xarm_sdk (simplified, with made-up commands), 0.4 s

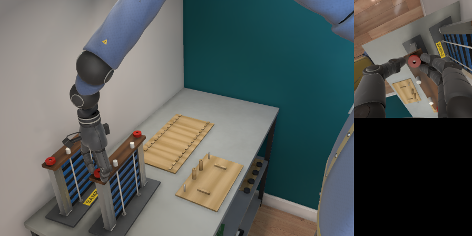R 785 107 276, 0 0 -100, 90 -43 0, 35, tips 0 -30 177, 15 28 178, -15 28 178. Base. Camera 217 637 907, 41 -75 -52, -88 -47 -2
arm.set_servo_cartesian([784.7, 107.3, 275.7, -179.8, 0.0, 64.4])
arm.set_gripper_position(197)
arm.move_thumb(0.0, -29.6, 176.9)
arm.move_index(15.2, 28.0, 177.9)
arm.move_middle(-15.2, 28.3, 178.0)
base.move(0.0, 0.0, 0.0)

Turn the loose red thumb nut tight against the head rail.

arm.set_servo_cartesian([785.0, 106.0, 275.6, -179.8, 0.0, 65.0])
arm.set_gripper_position(151)
arm.move_thumb(0.0, -23.6, 176.9)
arm.move_index(15.2, 23.0, 177.9)
arm.move_middle(-15.2, 23.3, 178.0)
